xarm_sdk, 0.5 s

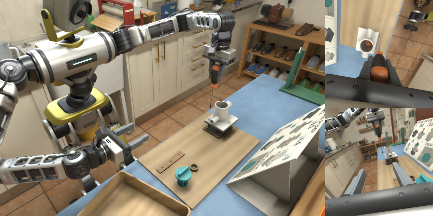R 422 -3 989, 0 100 -6, 100 0 1, 65. L 441 377 1055, -1 -1 -100, -100 -3 1, 29. Base. Camera 881 -318 1494, -59 55 -60, 69 73 -1
right.set_servo_cartesian([422.1, -3.2, 988.9, 174.8, -86.4, 95.2])
right.set_gripper_position(505)
left.set_servo_cartesian([441.3, 377.1, 1054.6, 179.6, -0.4, -88.3])
left.set_gripper_position(223)
base.move(0.0, 0.0, 0.0)

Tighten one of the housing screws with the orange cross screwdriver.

right.set_servo_cartesian([422.4, -3.3, 989.0, 174.7, -86.5, 95.2])
left.set_servo_cartesian([464.2, 427.0, 1054.1, 179.6, -0.1, -72.7])
left.set_gripper_position(146)
